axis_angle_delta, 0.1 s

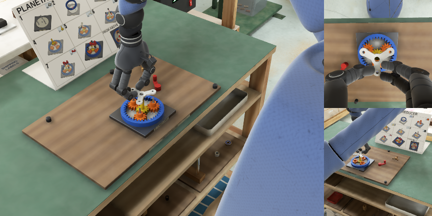R 635 -28 99, 0 0 -100, -5 100 0, 12, tips 0 -18 159, 15 16 160, -15 16 161. Camera -186 630 927, 55 -52 -65, -69 -72 -2

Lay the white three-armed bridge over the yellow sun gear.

position: 0.1 0.0 -0.4; gripper: 0.0; thumb: 0.0 1.5 -0.9; index: 0.0 -1.2 -0.6; middle: 0.0 -1.3 -0.7
